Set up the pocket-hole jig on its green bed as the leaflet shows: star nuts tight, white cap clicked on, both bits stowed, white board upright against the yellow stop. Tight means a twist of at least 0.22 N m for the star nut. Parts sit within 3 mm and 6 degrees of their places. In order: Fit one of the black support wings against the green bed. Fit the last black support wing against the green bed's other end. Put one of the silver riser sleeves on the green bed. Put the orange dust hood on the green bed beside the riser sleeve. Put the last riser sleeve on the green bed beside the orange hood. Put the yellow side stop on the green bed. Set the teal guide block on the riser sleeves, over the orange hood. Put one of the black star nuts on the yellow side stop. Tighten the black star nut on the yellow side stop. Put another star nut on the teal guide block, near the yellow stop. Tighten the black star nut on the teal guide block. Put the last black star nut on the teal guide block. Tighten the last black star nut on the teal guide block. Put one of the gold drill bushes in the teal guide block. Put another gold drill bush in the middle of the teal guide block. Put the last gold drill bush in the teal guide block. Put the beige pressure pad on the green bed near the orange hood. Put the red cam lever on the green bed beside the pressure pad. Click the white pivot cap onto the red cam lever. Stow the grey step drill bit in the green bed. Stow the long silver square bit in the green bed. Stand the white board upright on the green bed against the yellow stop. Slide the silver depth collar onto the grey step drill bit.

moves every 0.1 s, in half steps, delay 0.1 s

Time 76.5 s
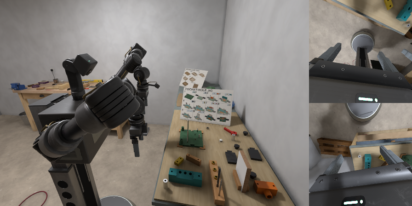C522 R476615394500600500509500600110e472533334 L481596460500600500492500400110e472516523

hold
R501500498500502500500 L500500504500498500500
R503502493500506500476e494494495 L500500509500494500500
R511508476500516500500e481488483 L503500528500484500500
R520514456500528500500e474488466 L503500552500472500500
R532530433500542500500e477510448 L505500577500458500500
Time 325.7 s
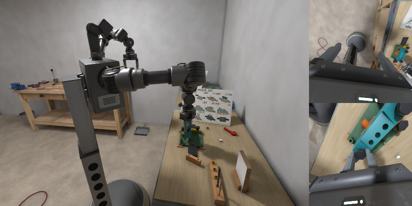C522 R550639467501600498592500540032e543538417 L451554579500600500589500455110e397478614

R496500498502620496500
R496500498502622496500
R496500498502624495500e500512489
R496500498502624495500
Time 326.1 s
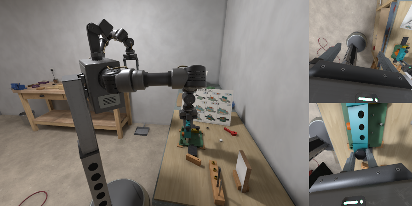C522 R550639467501600499593499463032e543541415 L451554579500600500589500455110e397478614

R496500498502622496500
R496500498501624498500
R495500498501622498500
R494500499501624498500e500510500 Le501500498
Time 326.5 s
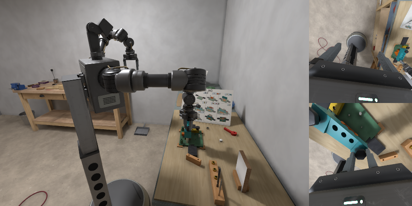C522 R551639467502600499539498408032e543544413 L451554579500600500589500455110e397478614

R494500499501624498500
R494500499501624498500
R494500499503624499500e501498503 Le500500500
R494500499503624499500
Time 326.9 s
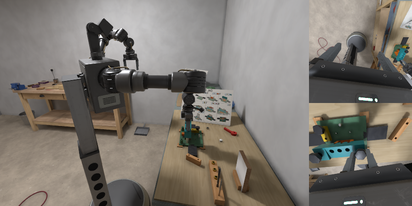C522 R551639467502600498461498408032e543545414 L451554579500600500589500455110e397478614

R495500502503624497500
R495500502503624497500e498508495
R495500502506622496500e499492497 Le500500500
R495500502506618496500
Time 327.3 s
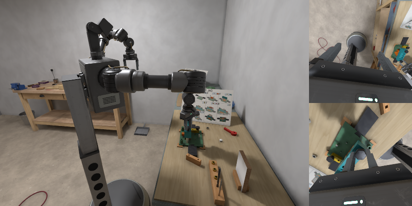C522 R550639467501600497411500455032e543544414 L451554579500600500589500455110e398477614

R495500502504606495500
R495500502501588498500
R497500503501554498500
R497500503501524498500
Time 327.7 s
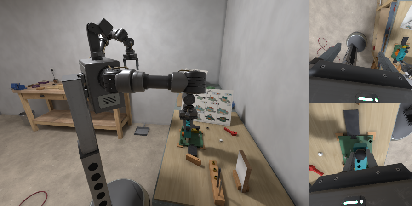C522 R550639467501600498401501513032e543546413 L451554579500600500589500455110e397478614

hold
hold
hold
R497500501501522498500e501496503
R497500503502544496500e501488503
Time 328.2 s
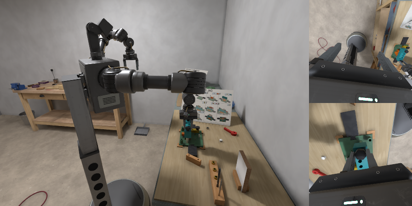C522 R550639467501600498401501515032e543546413 L451554579500600500589500455110e397478614

R497500503502556496500e502484505
R497500501502556496500
R497500501501552498500
R497500501499548497500
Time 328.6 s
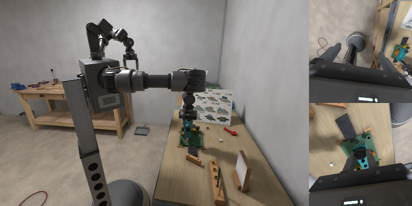C522 R550639467501600499414502551032e543544413 L451554579500600500589500455110e397478614

R497500501499544497500
R497500501499538497500
R497500501499528497500
R497500501499518497500
